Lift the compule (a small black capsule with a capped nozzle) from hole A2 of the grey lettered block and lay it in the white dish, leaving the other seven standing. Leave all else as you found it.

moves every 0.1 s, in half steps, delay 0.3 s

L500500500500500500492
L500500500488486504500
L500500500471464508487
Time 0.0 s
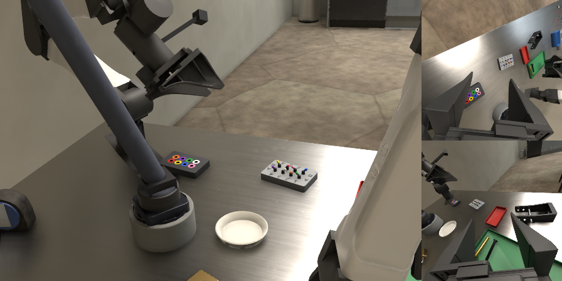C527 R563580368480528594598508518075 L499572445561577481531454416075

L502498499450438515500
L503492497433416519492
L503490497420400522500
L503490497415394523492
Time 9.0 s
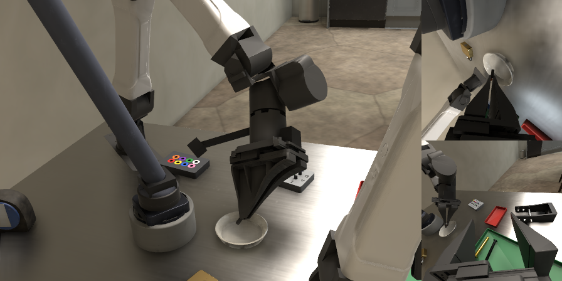C527 R563580368480528594598508518075 L507600379494565425565560547005

hold
hold
hold
L491514502504500505509
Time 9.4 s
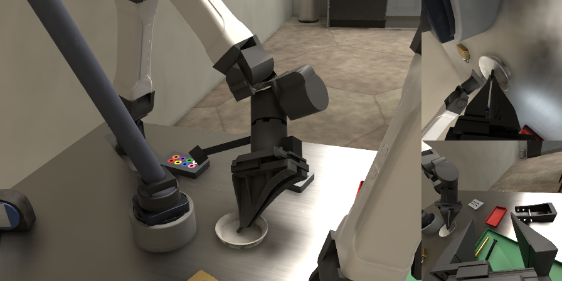C527 R563580368480528594598508518075 L507603378493566425565560547005

L491512505
L503496503503498500500
L514480501499498496500
L513468503496500495500
L511456504
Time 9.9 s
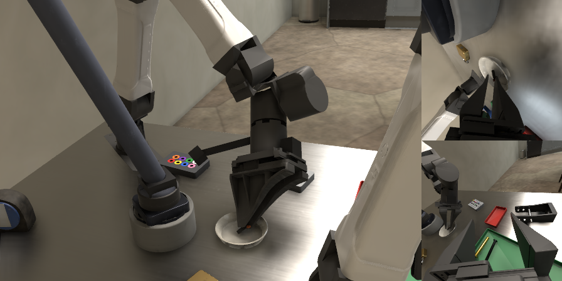C527 R563580368480528594598508518075 L507603378493566425565560547014

L512440511
L512428518495500497524
L511418527
L509416534496502498540
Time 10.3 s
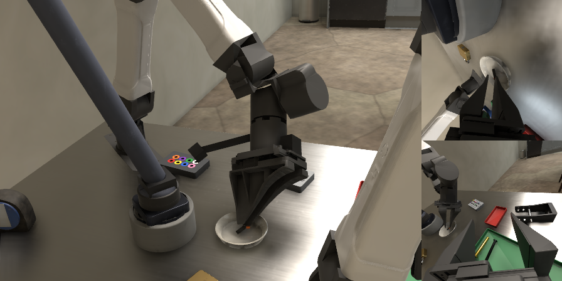C527 R563580368480528594598508518075 L507601380493566425565560547014

L507418538497502497537
L506426536
L505446525
hold
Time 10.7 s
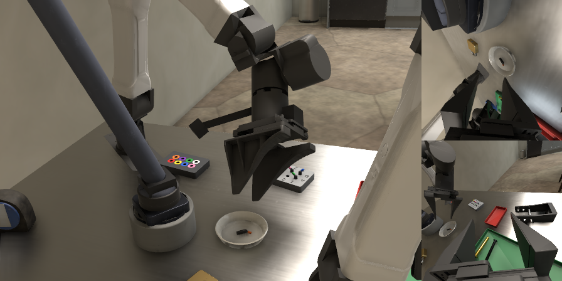C527 R563580368480528594598508518075 L509589385494565425565560547067

hold
hold
L503484500
hold
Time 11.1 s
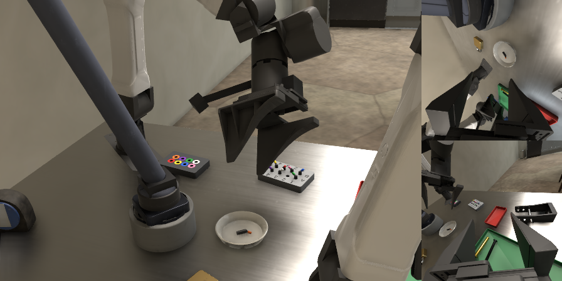C527 R563580368480528594598508518075 L509583389494566425565560547074

hold
hold
hold
hold
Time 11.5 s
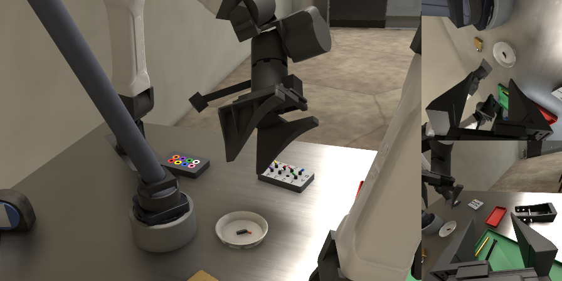C527 R563580368480528594598508518075 L509583389494566425565560547074

hold
hold
hold
hold
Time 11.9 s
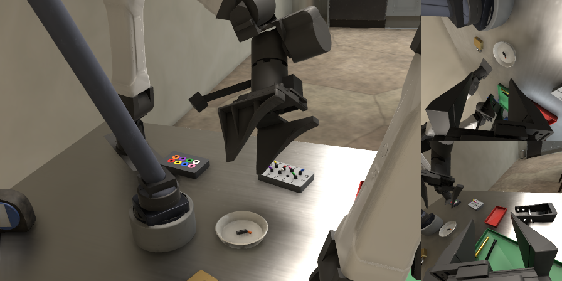C527 R563580368480528594598508518075 L509583389494566425565560547074

done
